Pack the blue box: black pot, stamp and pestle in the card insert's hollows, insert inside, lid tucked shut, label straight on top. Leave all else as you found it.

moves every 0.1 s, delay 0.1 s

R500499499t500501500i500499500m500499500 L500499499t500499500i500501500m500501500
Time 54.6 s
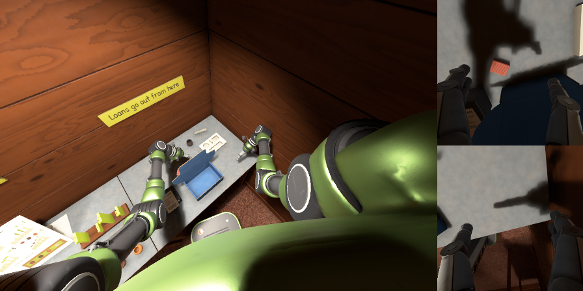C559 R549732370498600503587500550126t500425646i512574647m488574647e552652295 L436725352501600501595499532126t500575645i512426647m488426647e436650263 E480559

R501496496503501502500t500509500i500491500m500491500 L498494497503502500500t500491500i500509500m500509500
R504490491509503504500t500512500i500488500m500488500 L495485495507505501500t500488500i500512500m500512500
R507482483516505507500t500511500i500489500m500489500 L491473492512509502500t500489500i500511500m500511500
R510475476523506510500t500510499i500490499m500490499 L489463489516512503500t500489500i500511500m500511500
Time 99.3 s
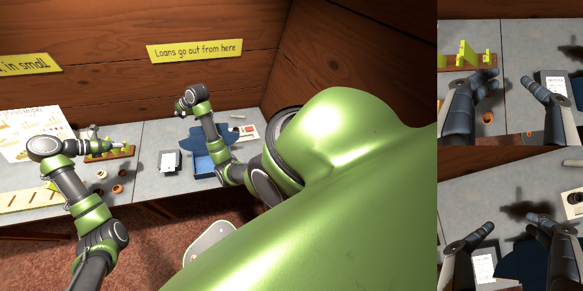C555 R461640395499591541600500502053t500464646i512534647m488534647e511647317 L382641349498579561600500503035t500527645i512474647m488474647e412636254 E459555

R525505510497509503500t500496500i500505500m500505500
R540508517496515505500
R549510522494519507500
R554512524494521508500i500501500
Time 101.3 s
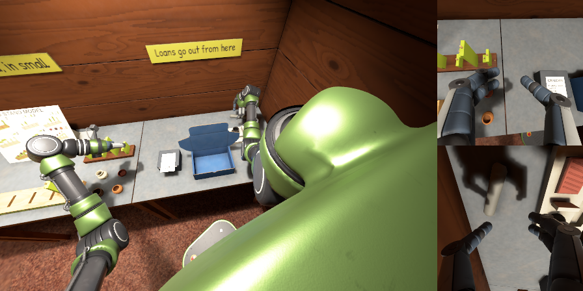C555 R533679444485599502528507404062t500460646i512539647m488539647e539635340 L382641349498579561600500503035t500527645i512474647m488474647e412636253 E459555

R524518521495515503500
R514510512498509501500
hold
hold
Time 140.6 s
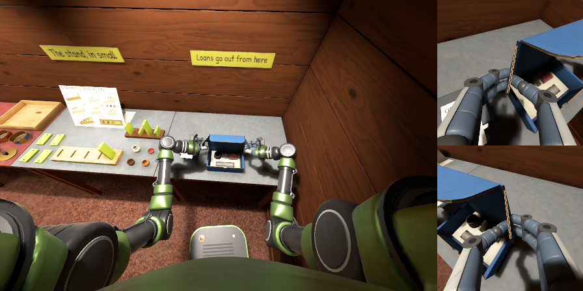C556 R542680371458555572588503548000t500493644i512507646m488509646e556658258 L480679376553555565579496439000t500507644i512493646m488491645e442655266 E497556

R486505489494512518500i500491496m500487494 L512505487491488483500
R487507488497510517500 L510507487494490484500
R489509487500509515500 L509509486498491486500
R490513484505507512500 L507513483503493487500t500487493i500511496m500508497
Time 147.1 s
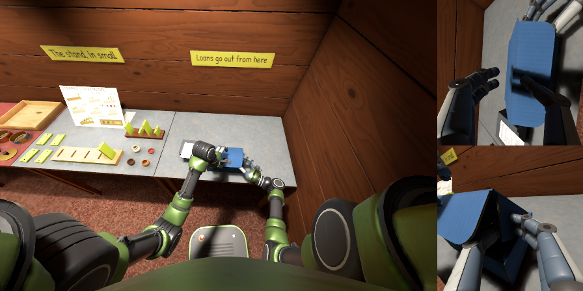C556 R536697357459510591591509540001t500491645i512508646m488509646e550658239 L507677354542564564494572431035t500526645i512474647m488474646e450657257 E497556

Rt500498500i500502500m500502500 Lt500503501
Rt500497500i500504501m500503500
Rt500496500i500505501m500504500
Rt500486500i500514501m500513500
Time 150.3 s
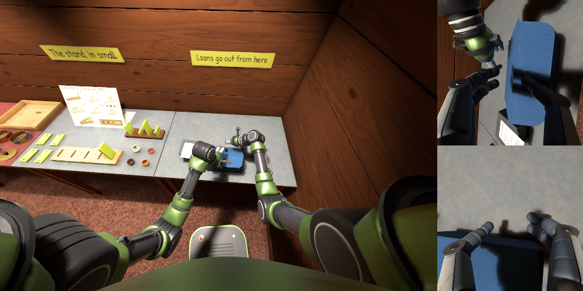C556 R525701393493586551599502511056t500463646i512536647m488536647e552653280 L507677354542564564494572431037t500528646i512474647m488474646e450657256 E497556

R485511495495502498500
R490507496497501499500 L500501500499500500500t500499499
R494503498 L498507502496500500500
R497501498499500500500 L496513505493500500500
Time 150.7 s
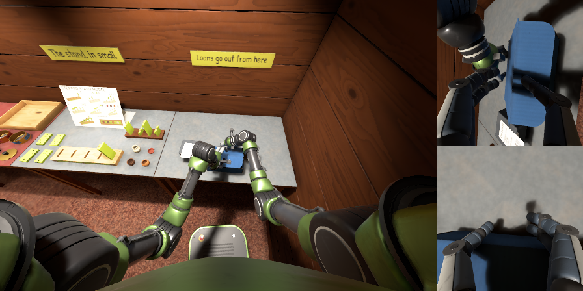C556 R518706392497589545600499508056t500463646i512536647m488536647e549652282 L507677354542565563494572431036t500527645i512474647m488474646e450657257 E497556

R499500499 L496516506492500501500
L497515506493500501500t500502501
L499513506494500501500
L500512505495500500500
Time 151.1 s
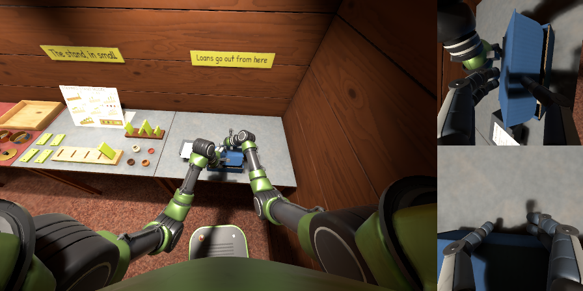C556 R517707391497590544600499508056t500463646i512536647m488536647e549652283 L506682355542570557493565425035t500526645i512474647m488474646e451656261 E497556

L501512503
L500513499
L500514497
L499514496
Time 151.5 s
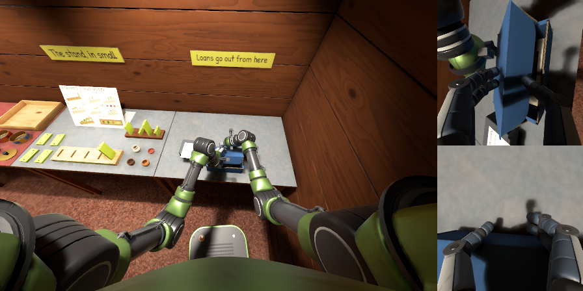C556 R517707391497590544600500508056t500463646i512536647m488536647e549652283 L506687356542573554493562422036t500528646i512474647m488474646e452656263 E497556

L499514496
L500512495
L500511495
L499510494m500502500
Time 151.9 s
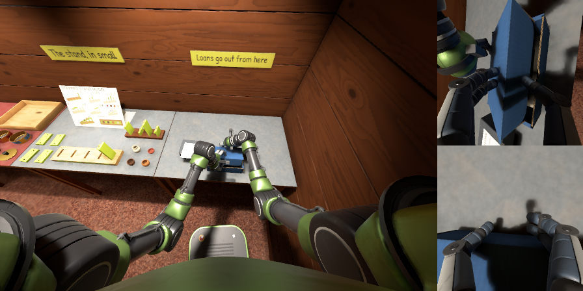C556 R517707391497590544600500508056t500463646i512536647m488536647e549652283 L506691355542573554493562422038t500528646i512474647m488473646e451656260 E497556

L499508491m500503500
L498506487t500498499
L498507486m500505500
L498510486t500496499i500503500m500505499
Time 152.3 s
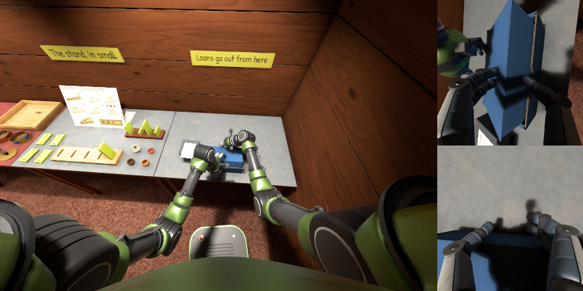C556 R517707391497590544600500508056t500463646i512536647m488536647e549652283 L506694352542573554494562422040t500529646i512473647m488470647e450657257 E497556

L499511488t500494499i500505499m500507498
L499512490t500495499
L499513492t500502501i500499500m500505499
L499513494t500504501m500505499
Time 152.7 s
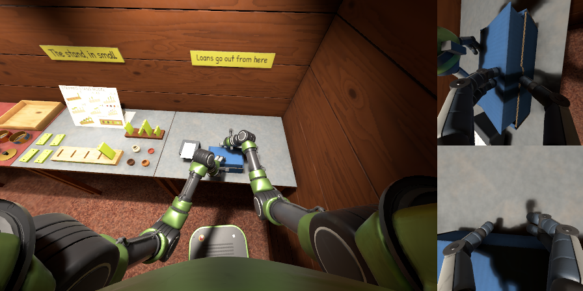C556 R517707391497590544600500508056t500463646i512536647m488536647e549652282 L505697348542573554494562422033t500523645i512476646m488471647e448658253 E497556

L500513497
L500512497m500506499
L500509498m500507499
L500505498m500508499
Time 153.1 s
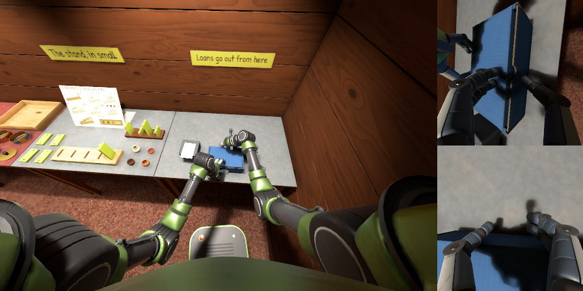C556 R517707391497590544600500508056t500463646i512536647m488536647e549652283 L505702347542573554493562422037t500527646i512474647m488471647e448658252 E497556

hold
Lm500508499
Lm500508499
hold
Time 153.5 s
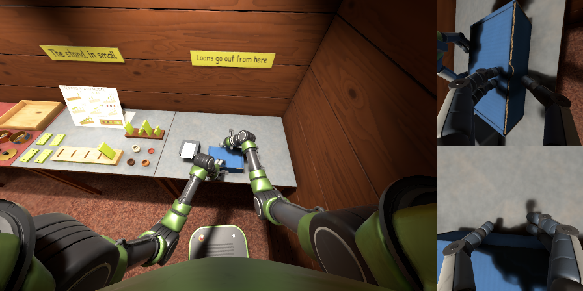C556 R517707391497590544600500508056t500463646i512536647m488536647e549652283 L505703347542573554493562422037t500527646i512474647m488472647e447658252 E497556

Lm500508498
Lm500508498
R500498500t500504500i500496500m500496500 Lt500497500i500503500m500505499
R500494502t500512500i500488500m500488500 L500497499t500496499i500503499m500505499
R501489505t500512500i500488500m500488500 L500492499t500494499i500504499m500506499
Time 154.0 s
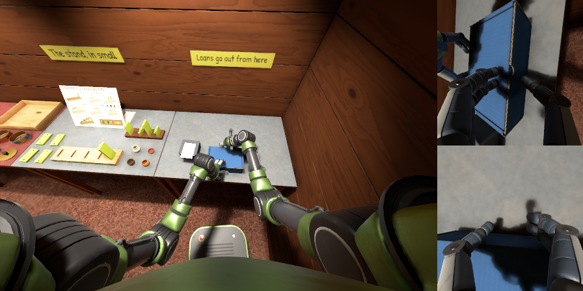C556 R517706391497590544600500508055t500463646i512535647m488536647e549652283 L505703347542573554493562422036t500527646i512474647m488473647e447658252 E497556

R501480506t500513500i500488500m500488500 L500484499i500503499m500505499
R501472507t500513500i500488500m500488500 L497480500t500495499i500504499m500504499
R503466514496499499500t500513500i500488500m500488500 L486485502503499502500t500502501i500500501m500499501
R505465520493499499500t500503500i500498500m500498500 L472494504506497503500i500499501
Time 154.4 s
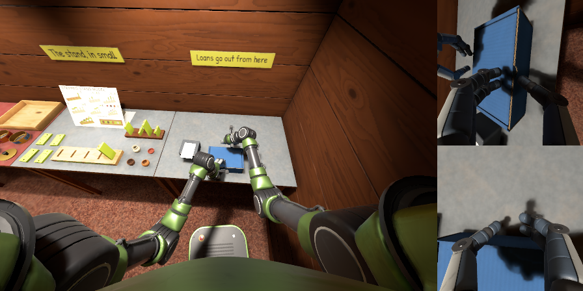C556 R518701393497590544600500508027t500478646i512522647m488522647e549651284 L505699347542573554493562422025t500521645i512478646m488479646e448658252 E497556

R505474517t500506498i500495499m500495499 L455502506509495505500m500498501
Rt500503500i500496500m500496500 L443505508512493506500
R501496501499500500500t500506498i500496499m500496499 L437506508513493507500
Rt500509497i500493498m500493498 L436505508513492507500
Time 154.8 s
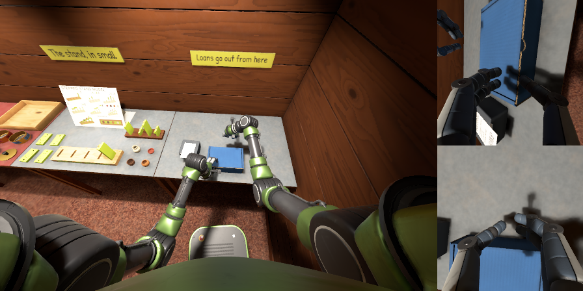C556 R519691399497592538600499509012t500486645i512515646m488515646e548646293 L491699349535569563494569428029t500524646i512478647m488477647e444658245 E497556

Rt500501500i500498500m500497500 L435505509513492507500
Rt500503499i500497499m500497499 L436506510513492507500
Rt500506497i500494498m500494498 L438506510513493507500
Rt500497502i500500501m500501501 L443506509512493507500
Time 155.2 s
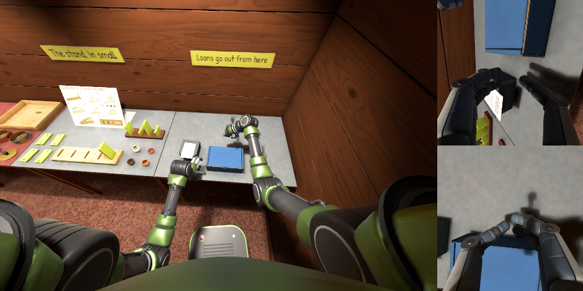C556 R519691399497593538600499509003t500491644i512510646m488510646e548646294 L467701354524560576494579439030t500524646i512478647m488477647e442658237 E497556

Rt500496502 L453505507510494505500
L465503505508495504500
Rt500497501i500502501 L480501503
L491500501
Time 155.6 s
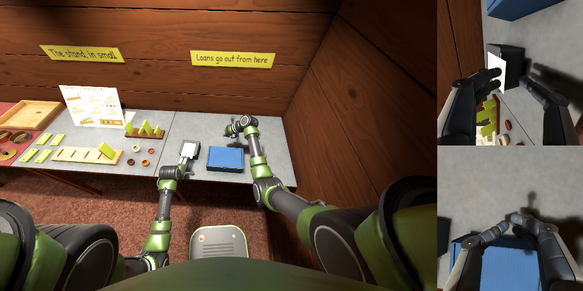C556 R519691399497593538600499509004t500489645i512510646m488511647e548646294 L449702357515551585493586449030t500524646i512478647m488477647e444658232 E497556

Ri500501500
hold
hold
hold
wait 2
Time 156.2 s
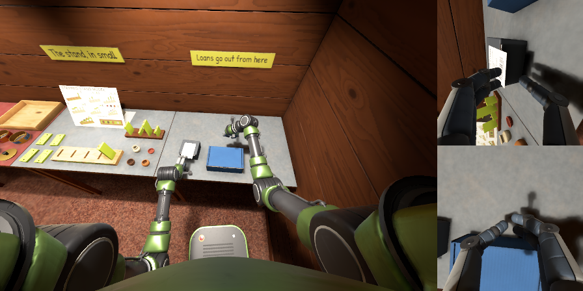C556 R519691399497593538600499509006t500488645i512511647m488511647e548646294 L447702358513550586493587451030t500524646i512478647m488477647e444658232 E497556

hold
L501500500
hold
hold
L501499499
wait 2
L501499503t500495500i500504500m500505500
L502499507500499500500t500494500i500505500
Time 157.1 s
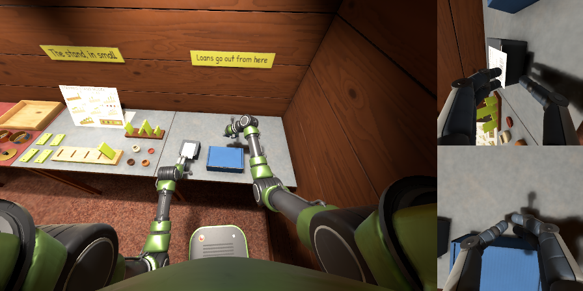C556 R519691399497593538600499509006t500488645i512511647m488511647e548646294 L447703358513550586493587451030t500524646i512478647m488477647e444658232 E497556

L502499512m500506500
L502499515t500494500i500505500m500506500
L502499514t500494500i500505500m500506500
L502500511t500494500i500505500m500506500
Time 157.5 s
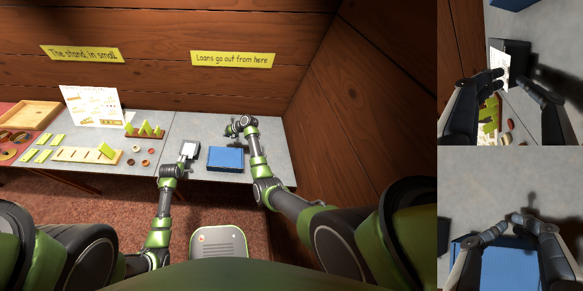C556 R519691399497593538600499509006t500488645i512511647m488511647e548646294 L448702362512550586493587451018t500518646i512482647m488483647e443658236 E497556

Lt500494500i500505500m500506500
Lt500494500i500505500m500506500
Lt500494500i500505500m500506500
Lt500494500i500505500m500506500
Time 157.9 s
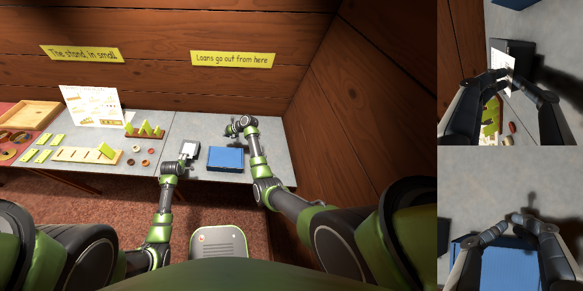C556 R519691399497593538600499509006t500488645i512511647m488511647e548646294 L448703364512550586493587450005t500511646i512488647m488490647e443658239 E497556

Lt500498500i500505500m500501500
L500499500i500505500m500501499
L500496500t500493497i500503498m500506497
L500491500t500488494i500506497m500510496
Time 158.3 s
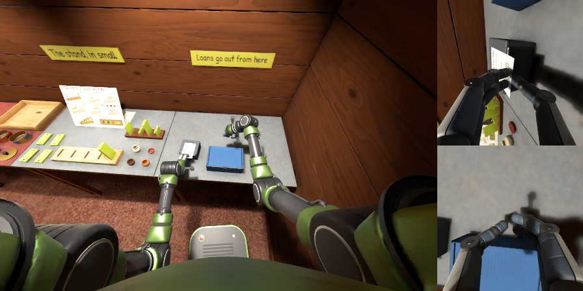C556 R519691399497593538600499509006t500488645i512511647m488511647e548646294 L448703365512550586493587451000t500509647i512492647m488491648e443658239 E497556

L500487499t500484492i500508495m500512495
L500483499501500500500t500486493i500509495
L500477500504500500500i500510496m500512495
L501472503507500500500t500489495i500510496
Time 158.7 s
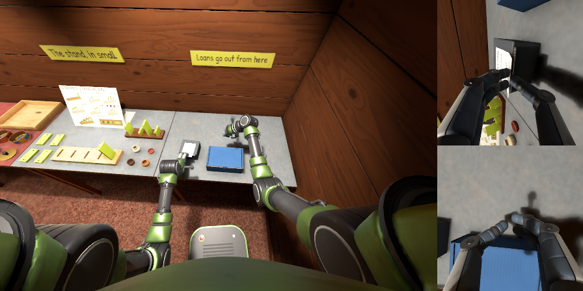C556 R519691399497593538600499509006t500488645i512511647m488511647e548646294 L448699365512550586493587451000t500505645i512492646m488493647e443658239 E497556

L502468506509500499500
L506467507511500498500
L519470505511499498500
L535477501510499499500
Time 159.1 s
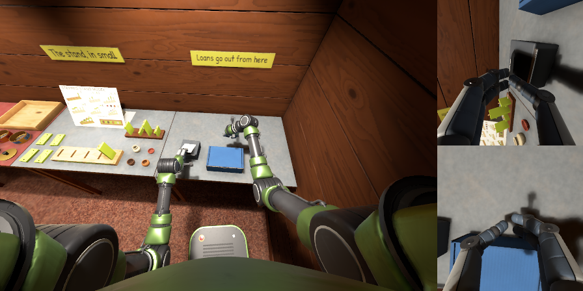C556 R519691399497593538600499509006t500488645i512511647m488511647e548646294 L449688367513541590494591460000t500505645i512492646m488493647e443658238 E497556

L550485496507499499500
L558492493505499499500
L562495492504499499500
L563497492504499500500
